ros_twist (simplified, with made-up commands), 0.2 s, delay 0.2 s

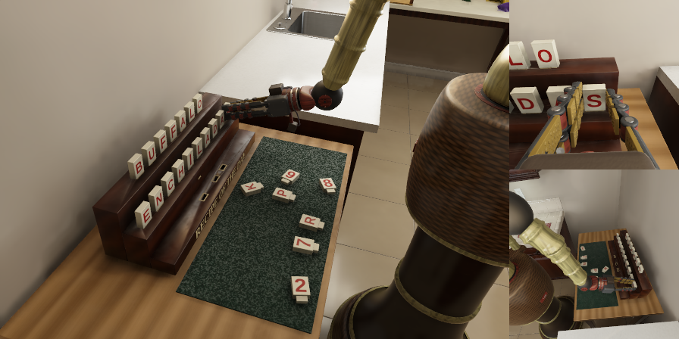R 689 187 123, 89 31 -33, 33 -94 0, 33. Camera 76 970 645, 45 -67 -60, -81 -59 5

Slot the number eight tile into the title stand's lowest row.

twist: {linear: {x: -0.021, y: -0.007, z: 0.009}, angular: {x: 0.00, y: 0.00, z: 0.00}}
gripper: {position: 0.048}
